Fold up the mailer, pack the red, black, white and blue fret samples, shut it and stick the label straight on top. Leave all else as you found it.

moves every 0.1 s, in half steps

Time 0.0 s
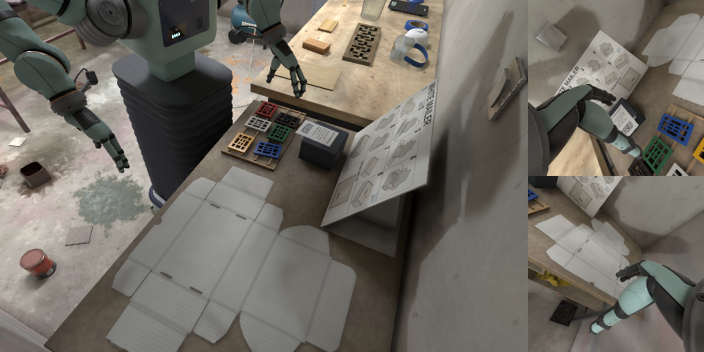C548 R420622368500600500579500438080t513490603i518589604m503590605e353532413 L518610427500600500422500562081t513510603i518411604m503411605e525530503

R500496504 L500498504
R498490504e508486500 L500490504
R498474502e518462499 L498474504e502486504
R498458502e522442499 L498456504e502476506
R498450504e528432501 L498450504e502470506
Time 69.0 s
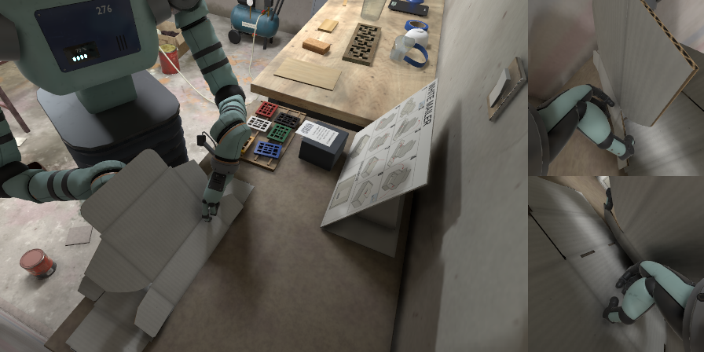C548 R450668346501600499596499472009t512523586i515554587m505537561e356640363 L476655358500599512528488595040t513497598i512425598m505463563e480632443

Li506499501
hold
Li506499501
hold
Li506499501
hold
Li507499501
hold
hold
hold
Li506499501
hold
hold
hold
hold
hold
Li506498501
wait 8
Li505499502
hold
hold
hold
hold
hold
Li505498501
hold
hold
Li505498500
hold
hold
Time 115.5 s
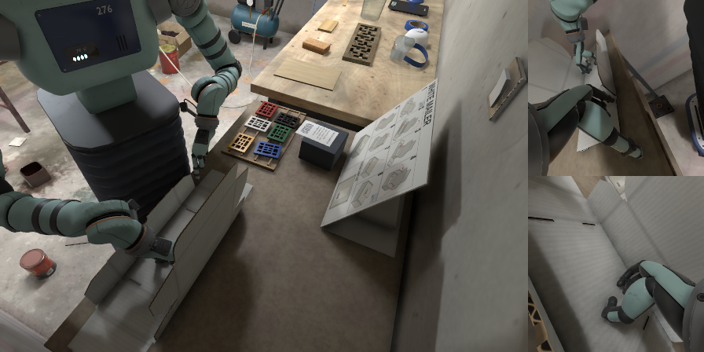C548 R456668326496600500600504491011t514523588i515557587m505537558e364629341 L462659399501600505512495599061t513510603i513411604m505463563e473635489

Rm500500502 L452510496
Rt500498502i499501504m500500501 L473504479
Rm500500499 L497500462
Rm500500498 L518498459
L541494468
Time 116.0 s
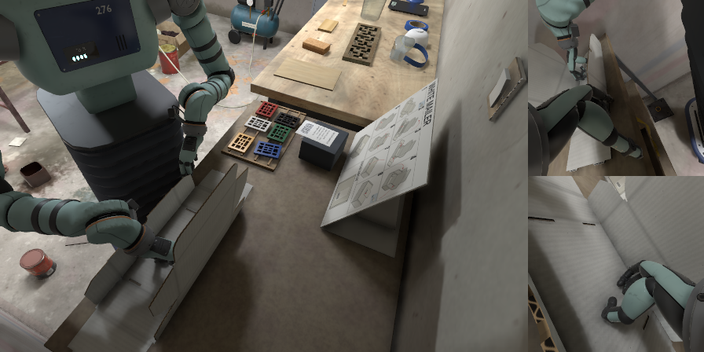C548 R456668326496600500600504491012t514522588i515558587m505537559e364629341 L456662393501600505513495599061t513510603i513411604m505463563e470638482

L549492470
Rt500497502i499501504 L547492464
Ri499502504m500500501 L538490455
L528490447
L514492443
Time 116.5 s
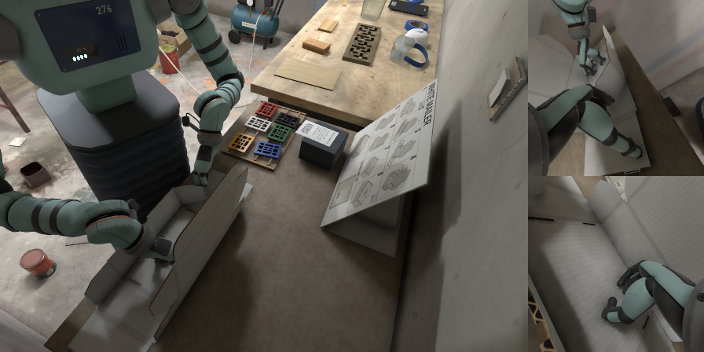C548 R456668326496600500599504491012t514522588i515558587m505536559e364629341 L466660384501600505513495599060t513510603i514412604m505463563e478636471

Rm500500501 L500494440i499498499
Rt500497502m500500501 L486496442e488506440
L474498447
Rm500500501 L462500455i499496498
L455500464
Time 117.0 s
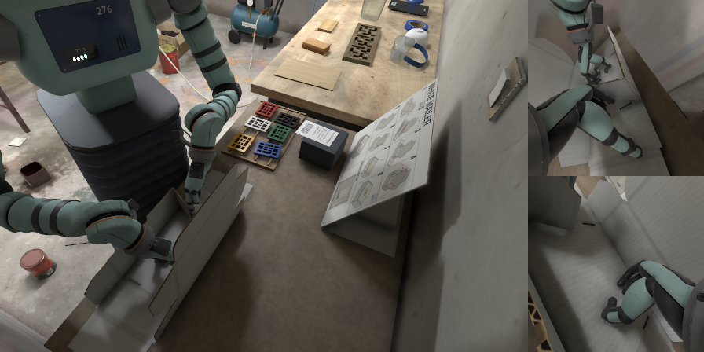C548 R456668326496600500600504491012t514522588i515558587m505536560e364629341 L462660368501600505513495599059t513510603i512413605m505463563e476637456

L451502476i500495498
L456502488
Rm500500499 L468502495i501494498
hold
L508496500
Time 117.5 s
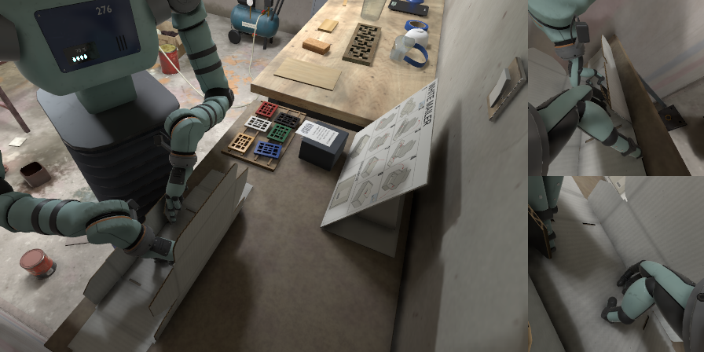C548 R456668326496600500600504491012t514522588i515558587m505536560e364629341 L453661364501600505513495599062t513510603i512409603m505463563e471639452

L532494503i501498499
L546494512
L551494522i501500500
L545494532i501501500
L536496543
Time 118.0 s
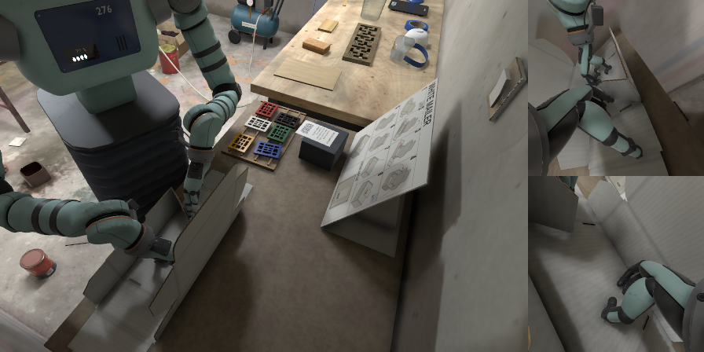C548 R456668326496600500600504491012t514522588i515558587m505536560e364629341 L464659369501600505513495599061t513510603i513411604m505463563e477637458

L524498547i499500500
L516500545
L520498541500500500500i500498499
L533494535496500500500e508494544
L555492528
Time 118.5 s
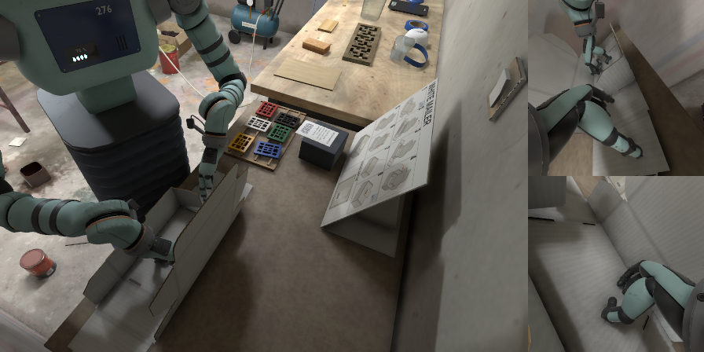C548 R456668326496600500600504491012t514522588i515558587m505536560e364629341 L470659380501600504513496599060t513510603i513412604m505463563e480636472

L577494523498500500500i500499500
L593496513500500500500
L598500498506500500500
L589506483
L577512465504498500500e523488461
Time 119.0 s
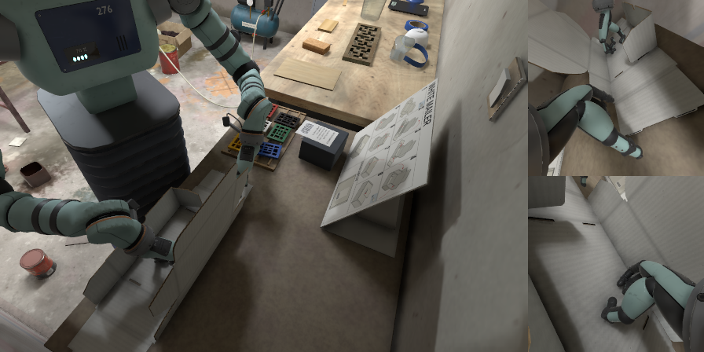C548 R456668326496600500600504491012t514522588i515558587m505536560e364629341 L495659383500600504513496599061t513510603i513411604m505463563e491628474

Rt500498502i499502504 L554512458
L528508459500500498500
Rm500500499 L501506466
L475500473
Rt500497502 L458496488
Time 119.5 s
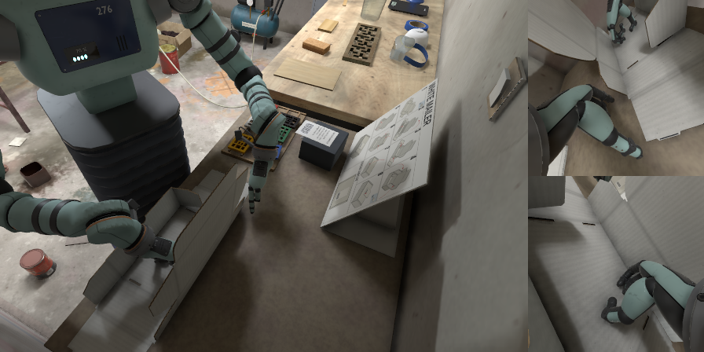C548 R456668326495600500600505491012t514522588i515558587m505536559e364629341 L502662374501600505513495599061t513510603i513411604m505463563e493628464

Rm500500501 L450494508
L445494516
L440492512
Rt500498502 L442492500e476516499
Ri499502504 L443492486e473516483
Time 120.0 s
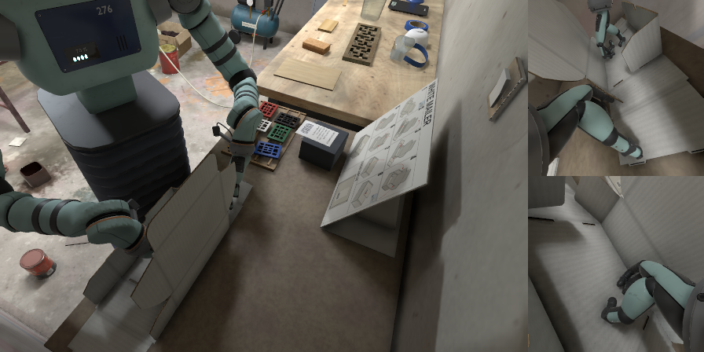C548 R456668326495600500599505491013t514522588i515557587m505536560e364629341 L486660376501600505513495599061t513510603i513411604m505463563e487632467

Rm500500499 L447492472500500498500
L453494462498500492500
L462498453496500488500
L472500447493502486500
Rt500497502m500500501 L486502444491502486500
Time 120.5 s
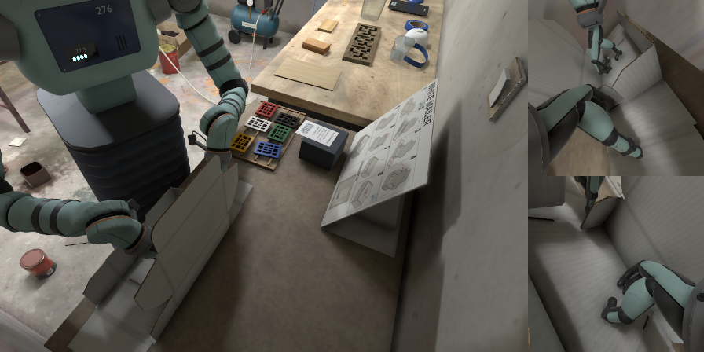C548 R456668326496600500600505491012t514522588i515558587m505536559e364629341 L475660365509600502512497599060t513510603i513412604m505463563e481634456

L500504444491500486500i501498499
Ri499502504 L510504450494500488500
Rm500500501 L516504457
L517502471
Rt500498502 Li500495498
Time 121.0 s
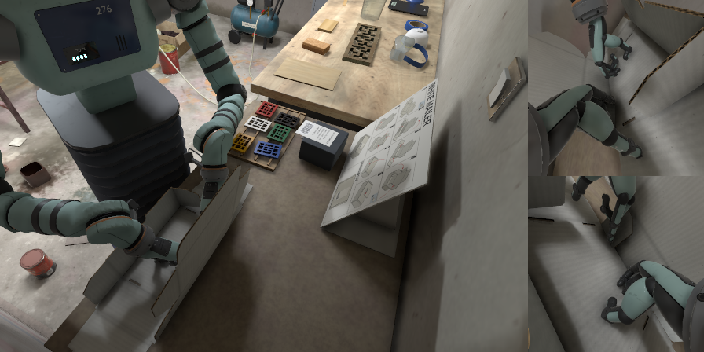C548 R456668326496600500600504491012t514522588i515558587m505536560e364629341 L477661353517599498512500599059t513510603i514414605m505463563e481633447

Rm500500499 L494498508i499494498
L483494529500500502500
L482492545504500506500i499495498
Rt500497502 L488492552506500510500
L500492552507500514500
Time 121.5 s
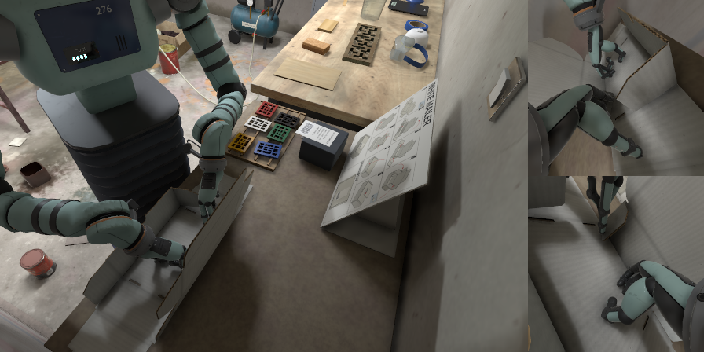C548 R456668326496600500600504491012t514522588i515558587m505536559e364629341 L475660360514599499513499599062t513510603i513409603m505463563e481634454

L512494554509500516500
Rm500500501 L522496549509500514500i500502501
L530498541506500512500i500503501
L523500527504500508500
L510498512
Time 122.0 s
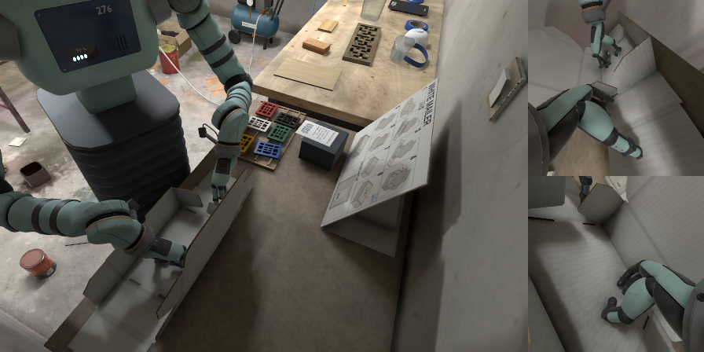C548 R456668326496600500600504491012t514522588i515558587m505536560e364629341 L479659373502600505513495599061t513510603i513410604m505463563e485633464

hold
Rt500498502m500500499 L500498498
hold
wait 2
Rt500497502 L498500500
hold
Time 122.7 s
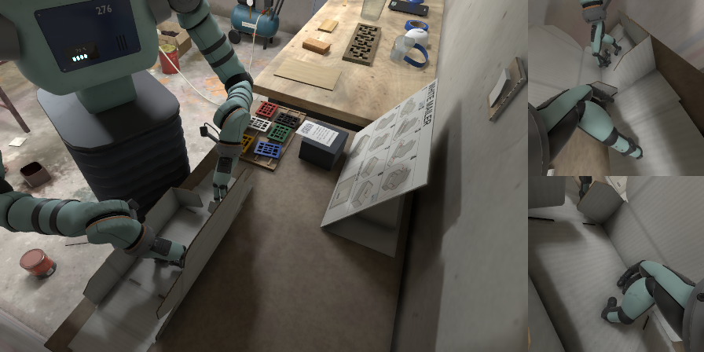C548 R456668326496600500600504491012t514522588i515558587m505536559e364629341 L480659374501600505513495599061t513510603i513411604m505463563e485633464

Rm500500501
hold
hold
hold
hold
hold
Rm500500499
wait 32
L500492506492504502500t500496501i500504501
L501486516486508503500t500490500i500511498e493504534
L503488526484510503500t500486495i500517490
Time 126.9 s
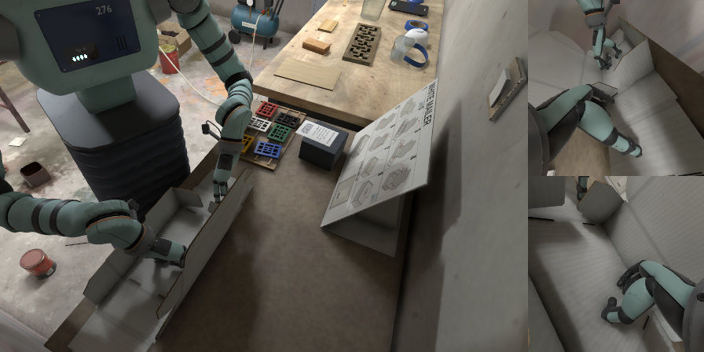C548 R456668326496600500600504491012t514522588i515558587m505536559e364629341 L480658375500600500516500599054t513507604i513416604m505463563e485633468

Rt500498502 L507492534486510503500t500485488i500515487
L514496542488510502500t500489488i500510490
L516500543490510502500t500495493i500503496
L513512536494508502500t500497496i500502499
Rt500497502 L509520524t500499499m500500499
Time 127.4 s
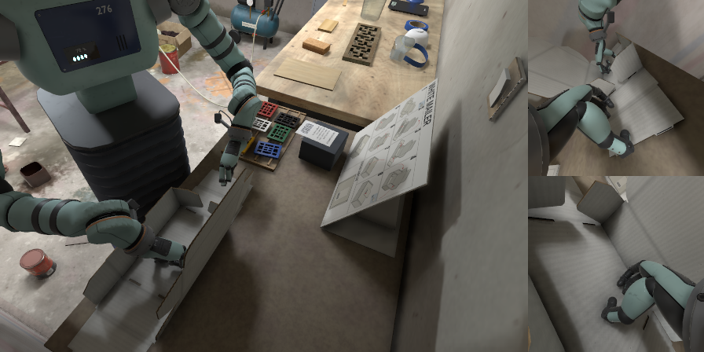C548 R456668326496600500600505491012t514522588i515558587m505536559e364629341 L483659386498599489525511596030t513490592i513433592m505463563e485631483

L507522514498502500500t500496500i501506498m500500498
Rm500500501 L504524510t500498499i500500499m500500499
L502524506i500499500
L500520502t500500499m500500501
L500516498
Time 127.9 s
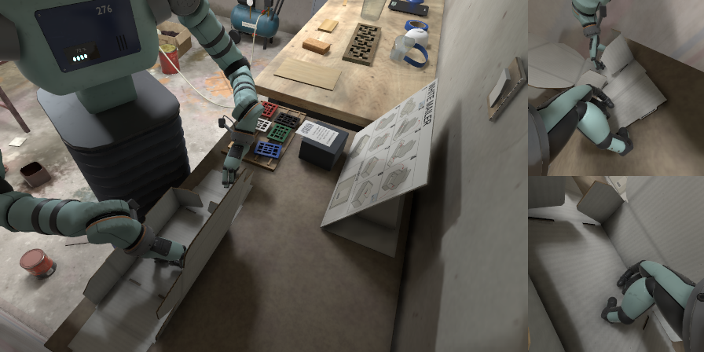C548 R456668326496600500600504491012t514522588i515558587m505536560e364629341 L484665389497599488526512596027t513488590i513434591m505463562e482631486

L498510494e492508492
L496504488e492508488
L493500486e495506486
L493500486
L494500488
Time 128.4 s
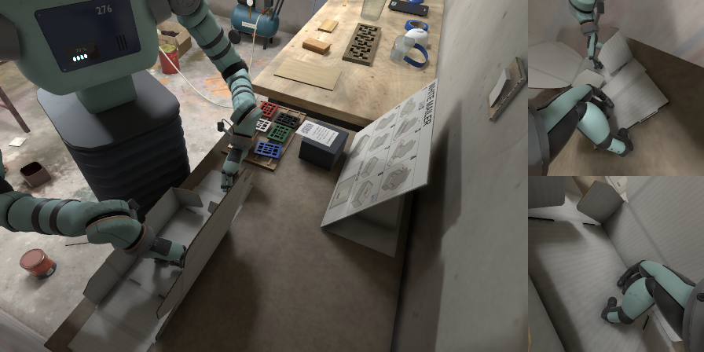C548 R456668326496600500599505491012t514522588i515558587m505536560e364629341 L483667387498599488525512596028t513489591i513434591m505463562e481633484

Rm500500499 L496500490
hold
Lt500497500
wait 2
L496500490t501496499
L496498490
L496496490t501495499
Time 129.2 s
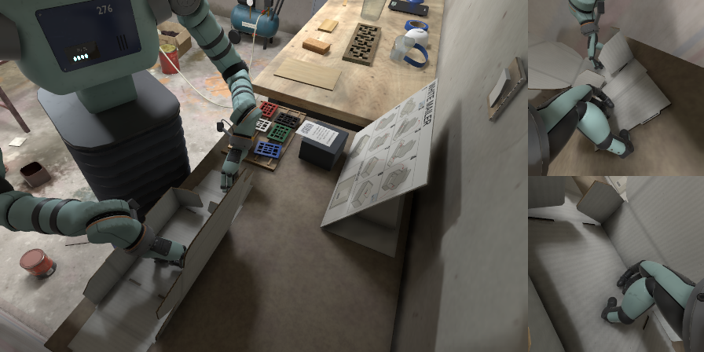C548 R456668326495600500599505491012t514522588i515558587m505536559e364629341 L483666386498599488525512596029t513490591i513434591m505463562e481633483

L496492490
Rt500498502 L494488490t500494498
L494486490
L493480486t501493497
L491472480t501493497
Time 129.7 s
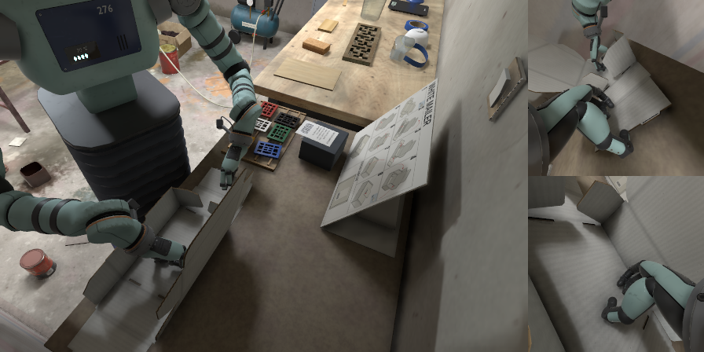C548 R456668326495600500599505491012t514522588i515558587m505536559e363629341 L483663386498599488526512596029t513490592i513434591m505463562e482632483

Rt500497502 L487468474t501492497
L485468469t501492496
R494522502m500500501 L482472461
L480476455
L478482451
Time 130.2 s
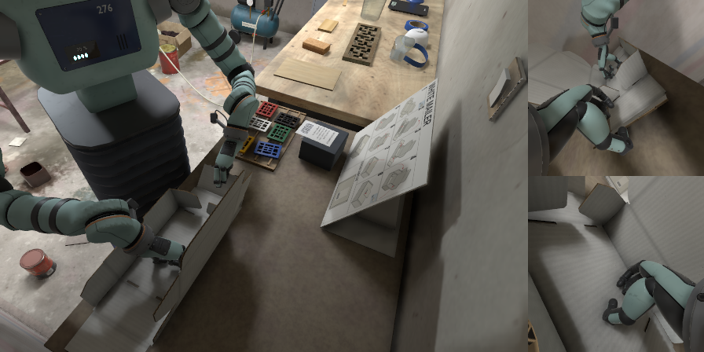C548 R455668326495600500599505491013t512521588i515557587m505536560e363629341 L480654380498599488526512596026t513487590i513433591m505463562e486631476

L476488449e494510454
L480488453e492510456
Rt502498502m500500501 L485486465t500501500e497504464
L491492478t500502501e497502478
L498496494t500503501
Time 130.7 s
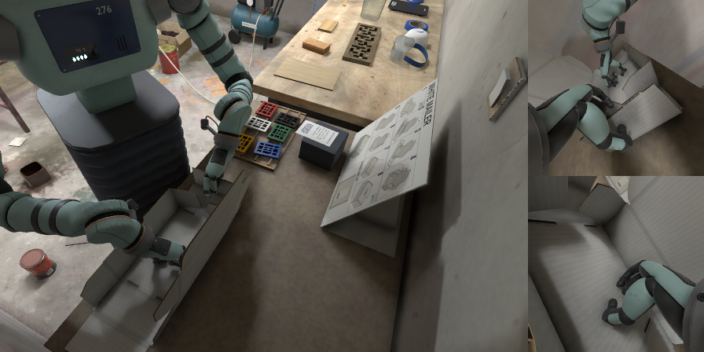C548 R455668326495600500600505491013t512521588i515556587m505536561e363629341 L475652370498599488526512596023t514484589i513433591m505463562e485633466

L509502516t500503501
L517508533t500502501
L520514541t500502501
L520514543
L522502545t499501500
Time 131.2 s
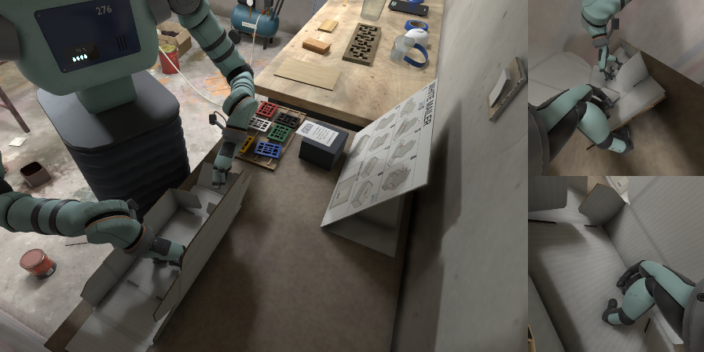C548 R455668326495600500600505491013t512520588i515556587m505536561e363629341 L480654380497599488525512596027t514488590i513433591m505463562e486632476

L520488545e506486546
L518478545504494500500e504486542
L516472543506484500500
L511478536508474500500
L511486528510470500500
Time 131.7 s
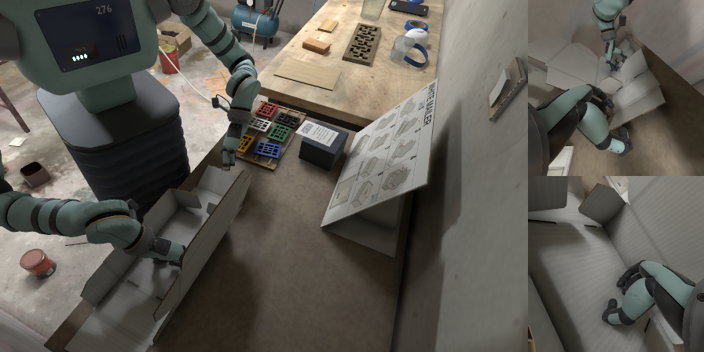C548 R455668326495600500600505491013t512520588i515556587m505536561e363629341 L484649392499600492511508599027t513488590i513433591m505463562e486628487

L511490522510472500500
L509492518508476500500
L504496510504486500500
L502498502502494500500
hold
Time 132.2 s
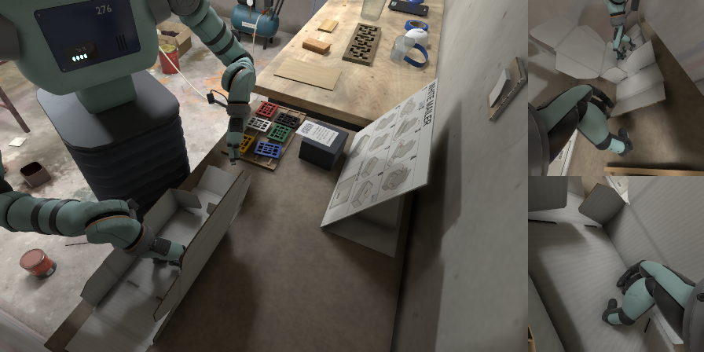C548 R455668326495600500600505491013t512520588i515556587m505536561e364629341 L486648396500600496496504600027t513488590i513433591m505463562e485628489

hold
hold
Lt501501503i500497504m500500503
Lt502506509i501490511m499498517
Lt500514513i502483513m498480535
Lt498520510i503484509m498454538
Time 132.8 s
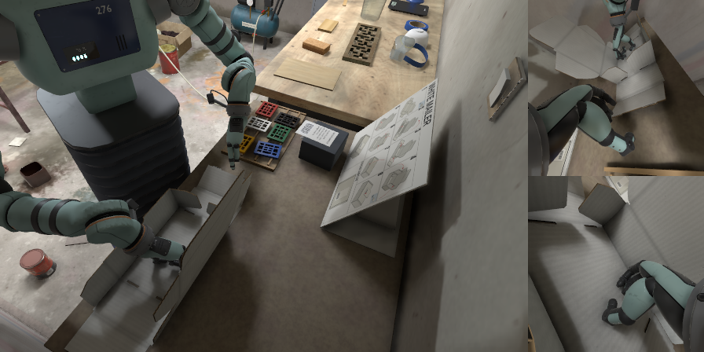C548 R455668326495600500600505491013t512520588i515556587m505536561e363629341 L486648396500600496496504600048t514497602i514418604m504455589e485628489

Lt500516505i504489502m499455525
Lt500509500m500469509
Lt500503499m500483500
hold
Lm500495499
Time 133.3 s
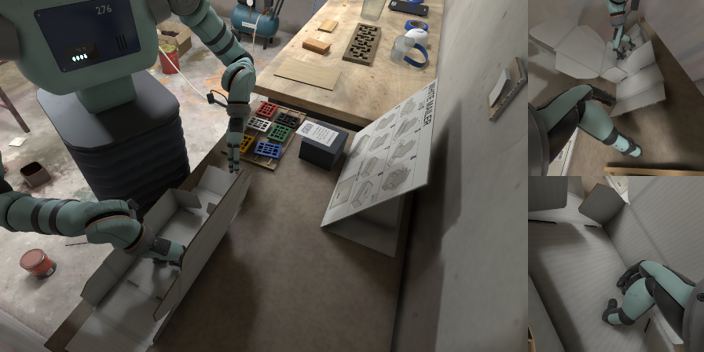C548 R455668326495600500600505491013t512520588i515556587m505536561e363629341 L486648396500600496496504600081t513510603i517412605m503411605e485628489

hold
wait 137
R494504500t502498502i499504504e502504506 L514490489502506504500
R494484500t502497502i499505504 L527482479504512508500
R498462500t500496501i499505503m500500501 L537474473506516512500
R500442500t499496500i499504501 L543468470507518516500e556468456
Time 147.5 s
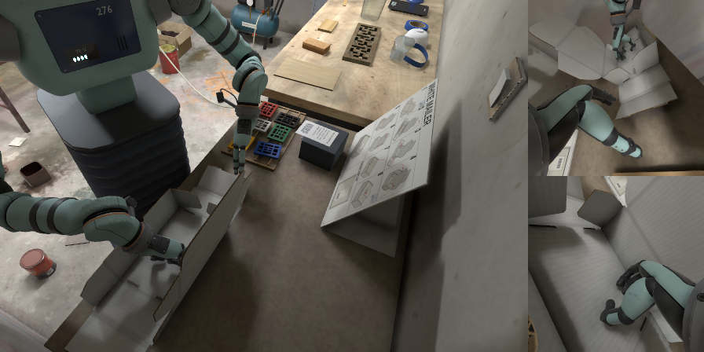C548 R455664326494600501599506491018t514518590i514561591m505536561e363628341 L491645392495600500504500600081t513510603i518412605m503410605e494624484

R494436502500502502500t500497500 L545464470507520516500e552466450
R488438504 L547462468507520516500e552460446
R482444505500504498500 L549462466509520518500e548456440
R472454505500508498500 L551464466509520518500e542456436
R458468508500512498500 L551462466507522518500e535456433
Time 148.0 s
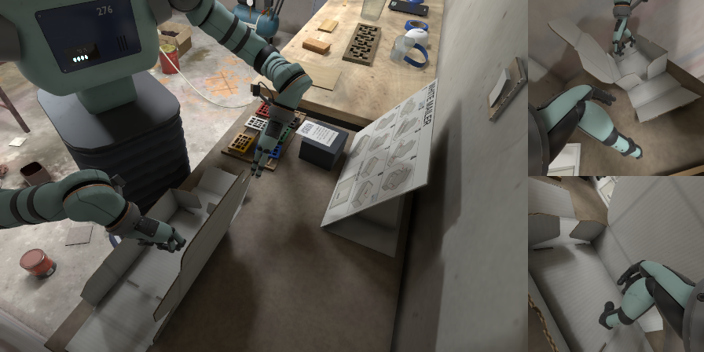C548 R451649327494600500599506487022t514515590i513563591m505536562e361625337 L505635383479597510524495597081t513510603i518412604m503410605e507613469

R446480510500516496500 L547464464507522516500
R438488512500518494500 L537466461507518516500
R438490510500518494500 L524468459507514516500
R446494510500516496500 L506472454507510514500
R456502508500512498500 L490478446506506512500
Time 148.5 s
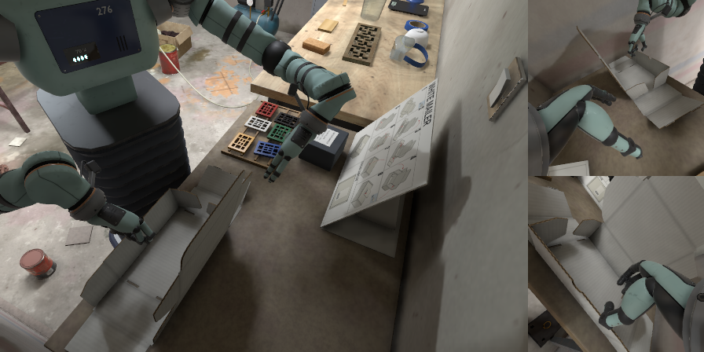C548 R438645329499600500596501473022t514515590i513563591m505536562e346628341 L513627373467592520540494592081t513510603i518412604m503410605e513601449

R468512505500508500500 L480482445506502510500
R482518503500506500500 L474484445504500510500
R492524502 L472486449504500510500
R500530500 L470486453504500510500
R504532500e501514518 L473488463502498508500
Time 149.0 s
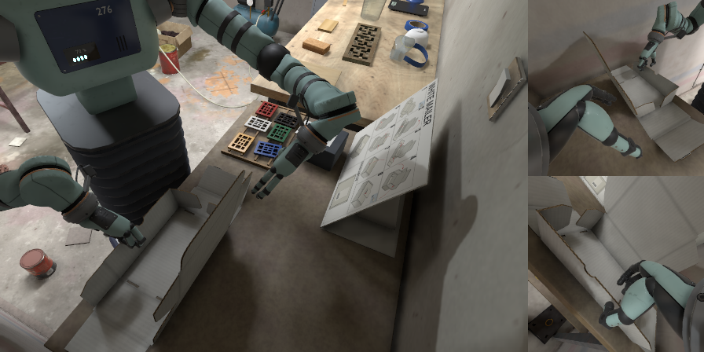C548 R432651330500600500594500467022t514515590i513563591m505536562e341630345 L506623357457586527543493590081t513510603i518412604m503410605e509595432

R504528500 L477490475502498504500
R500514502 L486494489500500502500
hold
hold
hold
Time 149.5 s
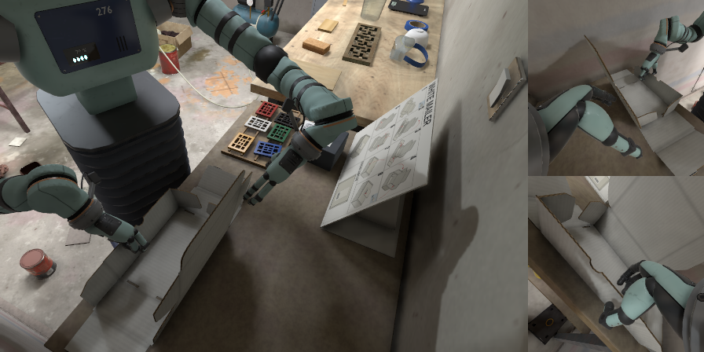C548 R433656330500600500595500467022t514515590i513563591m505536562e341631347 L503622353454585527543494590081t513510603i518412604m503410605e508595428

R500498500
hold
L498496504
hold
L498496504
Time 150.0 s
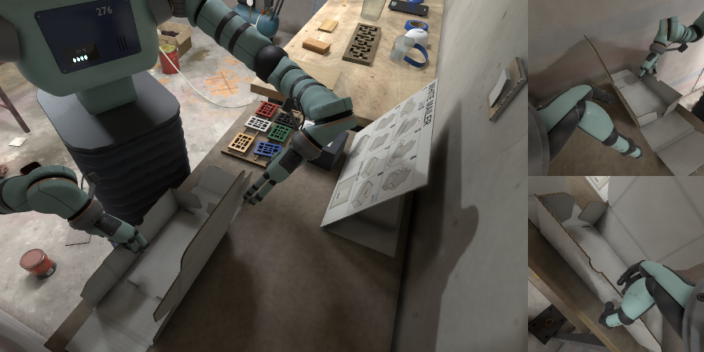C548 R433656329500600500595500467022t514515590i513563591m505536562e341631347 L503622353454585527542494590081t513510603i518412604m503410605e508595428

hold
hold
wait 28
R494494504t500502500i500497500
R492494508t500504500i500495500
R494496506t500504500
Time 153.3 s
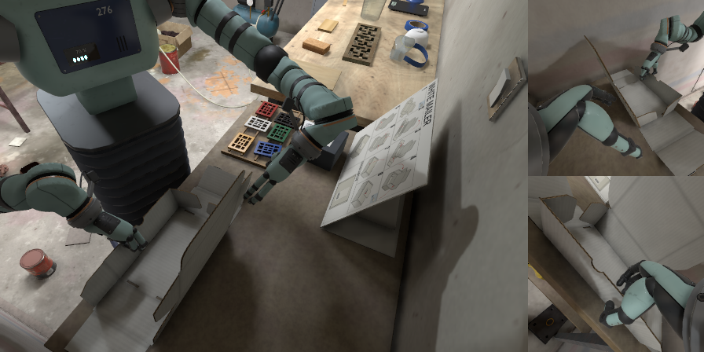C548 R432655330500600500595500467018t514517590i514560591m505536562e340631348 L503622353454585527543494590081t513510603i518412604m503410605e508595429

Rt500504500i500495500
R502496500i500495500
R504496498t500502500
R506498498t501503500i501495500
R506498500t501503500i501495500
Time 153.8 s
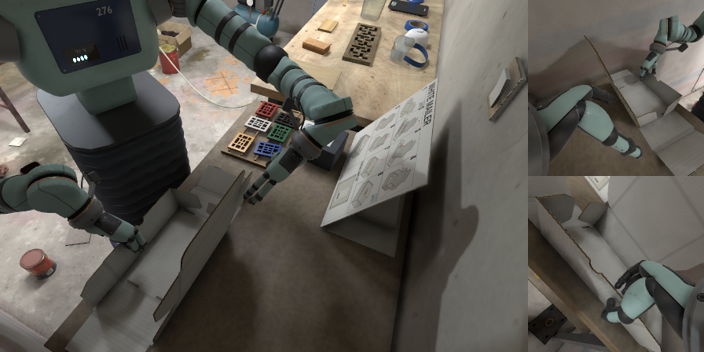C548 R433655330500600500595500467011t514522590i515553591m505536562e341631347 L503622353454585527543494590081t513510603i518412604m503410605e508595429

R504496500t501503500i501495500
R504496500t500504500i500495500
R506496498t500504500i500495500
R506498498t500501500i501495500
Rt500498500i501495500
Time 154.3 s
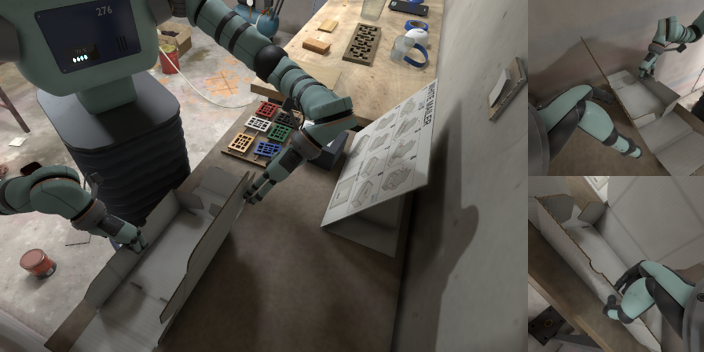C548 R435655329500600500595500467003t515525591i516546592m505536562e342631346 L503622353454585527543494590081t513510603i518412604m503410605e508595429

Ri501495500
R498500502t500506497i500496497
R498502502t501515493i502490492m500500498
R498504502t500504500i500499500m500500501
R500504502t500501500i500497500m500501500
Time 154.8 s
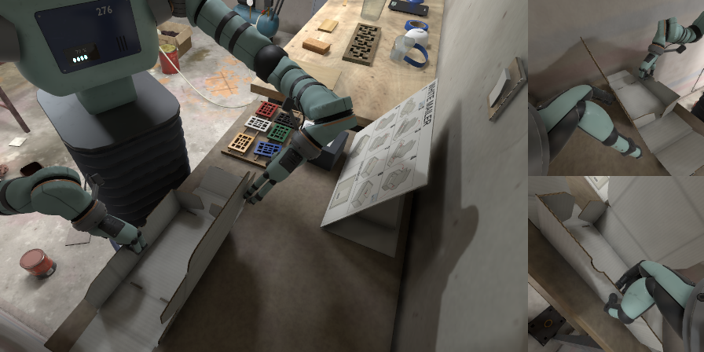C548 R435656329500600500594500467000t515528589i516542590m505536562e342632347 L503622354455585527543494590081t513510603i518412604m503410605e508595429

Rt501510496i502490495m500500499
Rt502518489i504483486m500500497
Rt503519488i504483485
Rt503521487i505481484m500500497
hold
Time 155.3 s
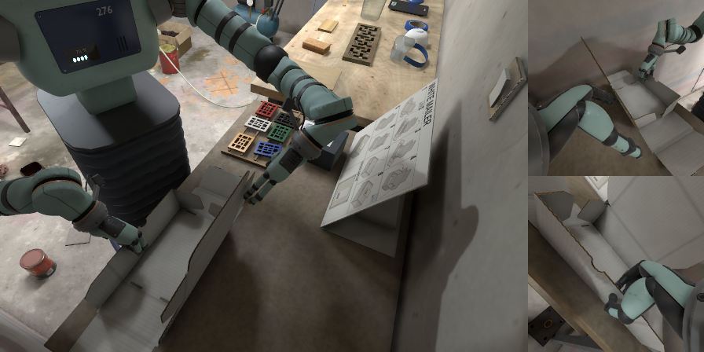C548 R435656329500600500594500467000t515529590i516541590m505537558e342632347 L503622353454585527543494590081t513510603i518412604m503410605e508595429

Rm500500497
hold
hold
Rt503521486m500500498
hold
hold
Ri505481483m500501498
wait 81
R496502502
R498504502
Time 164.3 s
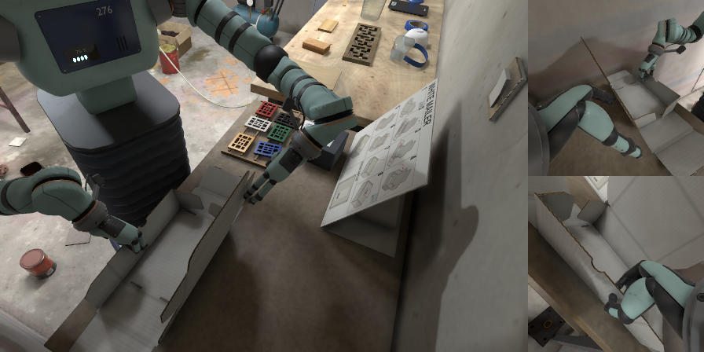C548 R435656329501600500594499467000t515529590i516541591m505538553e342632347 L503622353454585527543494590081t513510603i518412604m503410605e508595429

R500506502502500506500
R502508500504500512500
R504508500507500516500
R506508498509500518500
R506508498509500518500
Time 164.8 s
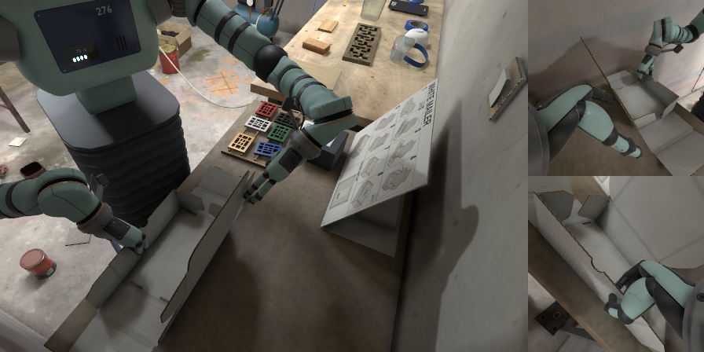C548 R436656329491600504594510467000t515529590i517540590m505538553e348630343 L503622354455585527543494590081t513510603i518412604m503410605e508595428

R504508500507500516500
hold
R498506502502500504500
hold
hold
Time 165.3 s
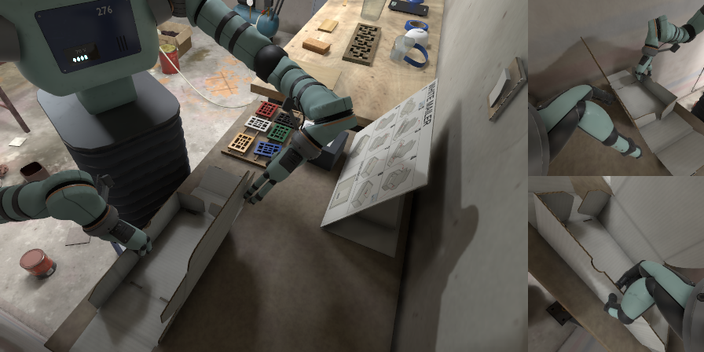C548 R437656328484598508593517468000t515529590i517541590m505538553e351629341 L503622354454585527543494590081t513510603i518412604m503410605e508595429

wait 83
Rt501521486i504482485
hold
hold
hold
hold
hold
hold
hold
hold
hold
hold
hold
hold
hold
hold
hold
hold
hold
hold
hold
hold
hold
hold
hold
hold
hold
hold
hold
hold
L496496502500500498500
L482492511496498492500
L465488519493496482500
L455488526491498476500
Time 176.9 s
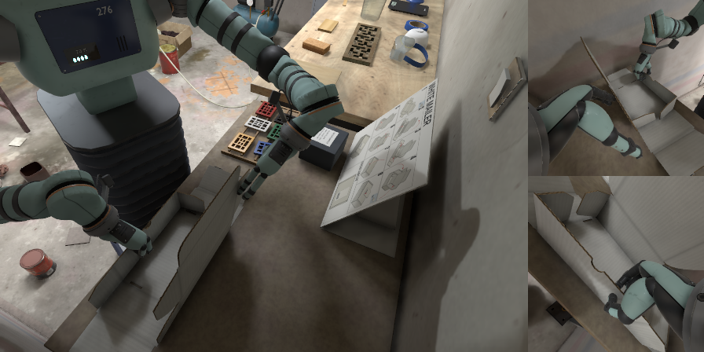C548 R437656328484598508593517467000t515529590i517541590m505538553e352629341 L498620356463590523540493591081t513510603i517412604m503410605e510597434

L449490526489498474500e504528540
L447492524487500474500
L447494524487500472500
L447500524487500468500
L447506524487502468500i501499500
